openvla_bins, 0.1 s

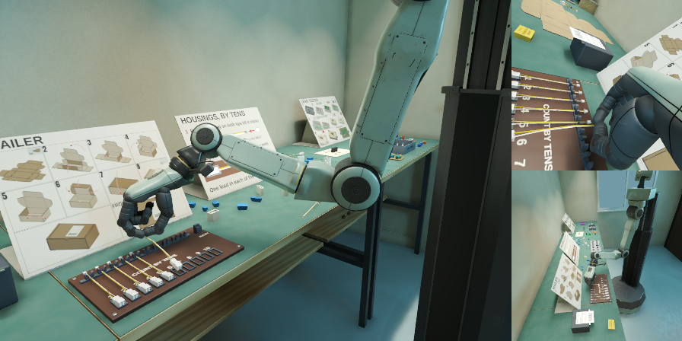R -249 149 736, -12 99 9, -95 -9 -31, 0, tips 18 50 128, 25 62 130, 8 52 84, -13 49 74. Base. Camera 1157, -2 -96 -26

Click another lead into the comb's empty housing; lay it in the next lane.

128 132 128 128 127 128 0 128 128 128 128 128 128 128 128 128 128 128 128 128 128 128
